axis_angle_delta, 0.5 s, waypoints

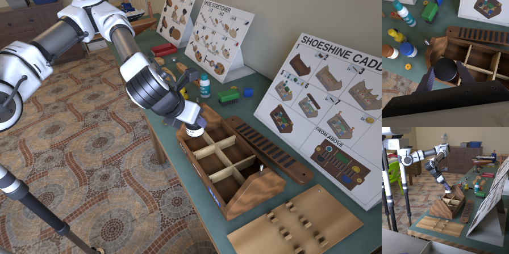R 637 -150 126, 56 18 -81, 31 -95 0, 53. Base. Camera 369 -539 514, 41 63 -66, 79 -61 -9

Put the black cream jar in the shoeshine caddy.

position: 0.0 0.1 -3.8; gripper: 4.3
base: 0.0 0.0 0.0
